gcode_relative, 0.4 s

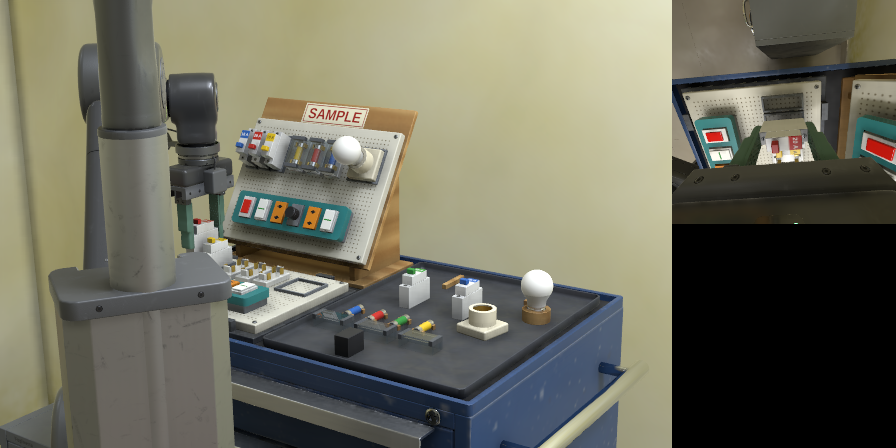R 653 -242 77, 0 0 -100, 54 -84 0, 57. Base. Camera -986 140 547, 90 -34 -26, -36 -93 -2

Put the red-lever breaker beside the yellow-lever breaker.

G91 G1 X0.1 Y0.4 Z-13.0 A0.0 B0.0 C0.0 S47.4
